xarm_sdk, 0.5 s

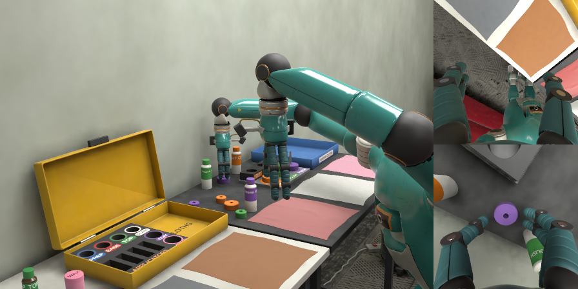R 538 -545 41, 0 0 -100, 5 100 0, 59, tips 0 -39 146, 12 38 147, -12 38 147. L 502 208 247, 0 0 -100, 0 -100 0, 126, tips 0 75 145, 12 -74 147, -12 -74 147. Base. Camera 708 1255 597, -8 -97 -24, -100 9 -3
right.set_servo_cartesian([537.9, -545.1, 41.4, -179.9, 0.0, 177.2])
right.set_gripper_position(400)
right.move_thumb(0.0, -38.9, 146.0)
right.move_index(11.5, 37.7, 146.6)
right.move_middle(-11.5, 37.6, 146.8)
left.set_servo_cartesian([502.1, 207.9, 246.6, 180.0, 0.0, 0.0])
left.set_gripper_position(850)
left.move_thumb(0.0, 75.1, 145.4)
left.move_index(11.5, -74.1, 146.5)
left.move_middle(-11.5, -74.1, 146.5)
base.move(0.0, 0.0, 0.0)

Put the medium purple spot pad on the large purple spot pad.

right.set_servo_cartesian([537.2, -544.8, 17.7, -179.9, 0.1, 177.2])
right.move_thumb(0.0, -39.1, 146.0)
right.move_middle(-11.5, 37.5, 146.8)
base.move(-0.1, -0.1, 0.0)
